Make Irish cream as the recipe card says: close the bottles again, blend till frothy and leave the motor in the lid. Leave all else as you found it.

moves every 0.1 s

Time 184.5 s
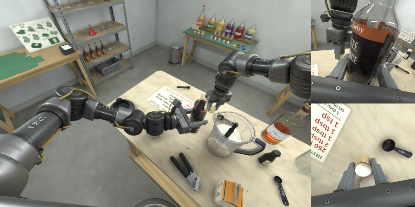C549 R579649363500600499600500507034e602551313 L554619332594517528528500404055e428588324 E505549

R485540486501517500500
R491534491501511500500
R497530496
R499522499
R500516500
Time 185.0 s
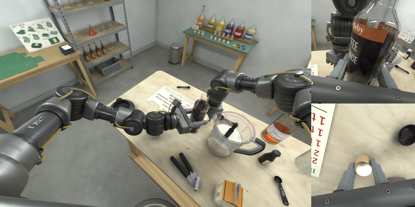C549 R575667359500600499600500490034e600564313 L554619332594517528528500404055e428588324 E505549

R499509500
R500505500500500500522
R500502499
hold
hold
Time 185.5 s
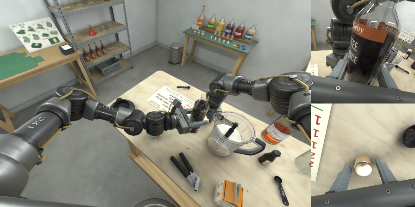C549 R575670359500600499600500491056e599566313 L554619332594517528528500404055e428588324 E505549

hold
hold
R500498499
R500493499
R500485500
